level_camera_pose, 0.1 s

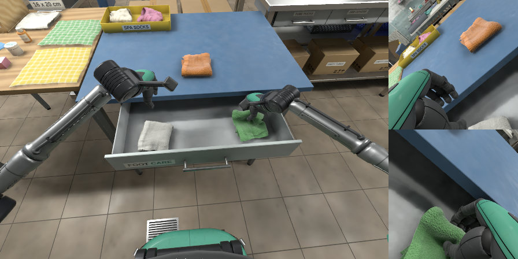R 218 544 445, 0 100 0, -14 0 99, 22, tips 15 34 124, 21 70 125, 4 71 125, -12 66 121, -27 68 109. L -132 408 405, 0 99 15, -2 15 -99, 37, tips 15 -21 124, 21 -73 125, 4 -73 125, -12 -73 122, -28 -75 109. Base. Head -5 47. Camera 1266, 1 82 57, 100 -1 0
R554636361500600500486500599022t500500500i500500500m500500500r500500500l500500500 L467602351500599515498515401037t500500500i500500500m500500500r500500500l500500500 B500500500 E500500

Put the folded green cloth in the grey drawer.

R554631360499600506486494599022i500499501m500499500r500501500l500501500 L461599349501599515495515401037m500499500
